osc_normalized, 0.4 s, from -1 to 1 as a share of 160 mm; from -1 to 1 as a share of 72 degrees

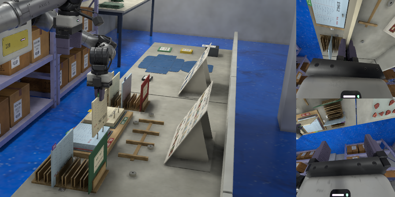R 420 -280 540, 0 0 -100, 0 -100 0, 94. L 411 83 251, 4 -5 -100, 100 2 4, 6. Base. Camera 920 -1575 862, -17 93 -33, 98 20 6

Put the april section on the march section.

[0.000, 0.000, 0.000, 0.000, 0.000, 0.000, -1.00, -0.050, 0.332, -0.059, 0.022, -0.194, 0.011, 1.00, 0.000, 0.000, 0.000]
